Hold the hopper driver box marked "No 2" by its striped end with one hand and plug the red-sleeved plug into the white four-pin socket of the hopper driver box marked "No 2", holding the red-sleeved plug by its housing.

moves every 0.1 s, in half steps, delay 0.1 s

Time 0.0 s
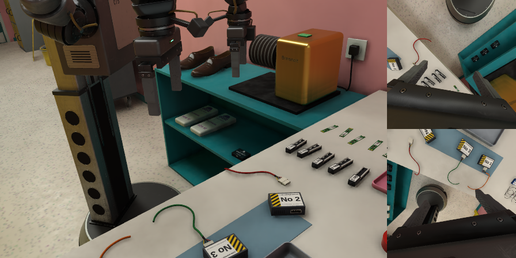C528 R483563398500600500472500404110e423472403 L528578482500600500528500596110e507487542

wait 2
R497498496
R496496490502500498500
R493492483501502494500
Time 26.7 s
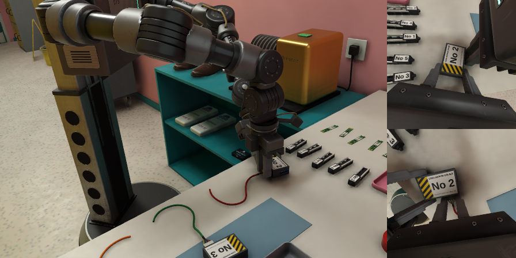C528 R538633430503600501535500406020e483534416 L544633442524571433406500466049e519555544

hold
hold
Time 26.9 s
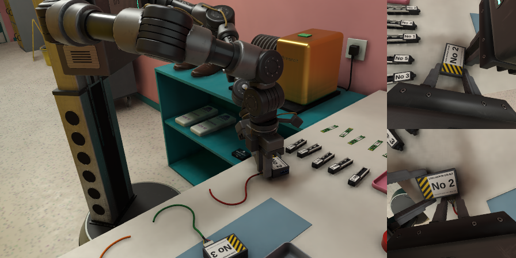C528 R538633430503600501535500406025e483534416 L544633442524571433406500466049e519555544

hold
hold
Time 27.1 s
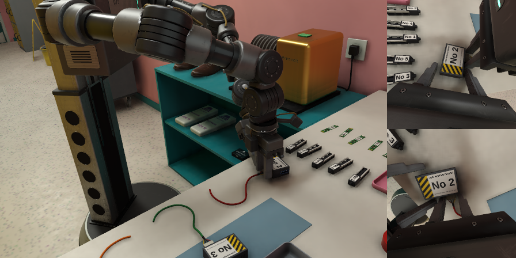C528 R537633430503600501535500406030e483534416 L544633442524571433406500466066e519555544

hold
R500494500 L499496504
R500484500 L495486509
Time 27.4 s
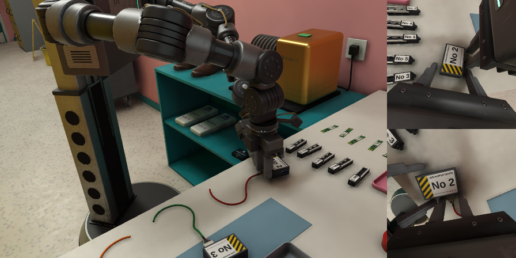C528 R537633430503600501535500406030e483534416 L544633442524571433406500466066e519555544

R500462498 L490464522
R499434496 L482436540
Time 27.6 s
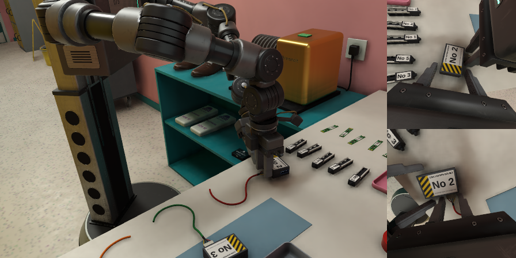C528 R537632429503600501535500406030e483534416 L543631443524570433406500466066e520554545

R496414489500500500514 L477416553
R493406481 L475408555
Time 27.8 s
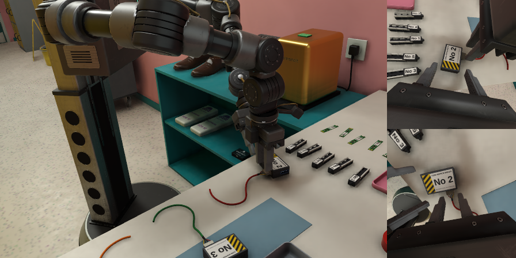C528 R537625429503600501535500406030e482530414 L542624447524570433406500466066e524550549

R490416477 L478416548
R492434479 L482434538
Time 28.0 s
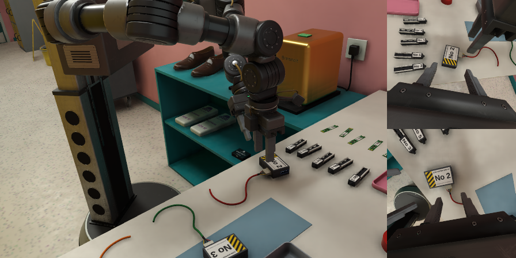C528 R537615427503600500535499406044e480525412 L539615453524570433406500466066e529543555

R495456483e489466494 L488456524
R498474488 L492476515
